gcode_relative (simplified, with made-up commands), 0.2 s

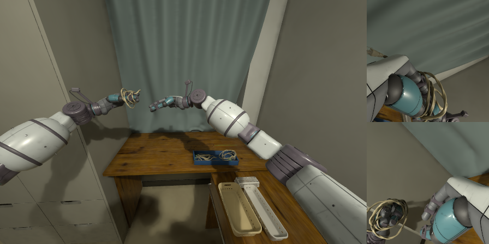R 818 163 584, -40 88 -24, 91 38 -14, 11, tips 21 42 153, 30 74 155, 6 74 154. L 789 241 647, -9 -99 14, -100 9 0, 0, tips 22 -53 153, 31 -65 156, 6 -57 153. Base. Head 0 23. Camera 179 -1 771, 92 0 -39, 0 -100 0

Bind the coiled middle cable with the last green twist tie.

T2 G91 G1 X0.0 Y0.0 Z0.0 A0.0 B0.0 C0.0 S0.2
M100 (base) 4.7 -1.0 0.0
